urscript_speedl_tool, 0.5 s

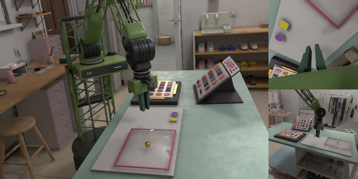R 0 440 949, -1 100 1, -81 0 -59, 13. Base. Camera 495, -3 34 94, 100 10 0

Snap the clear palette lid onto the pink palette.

speedl(in_tool([0.186, 0.146, -0.007, 0.01, 0.01, -0.72]), a=5)
rq_move(224)
set_base([0.000, 0.000, 0.000])
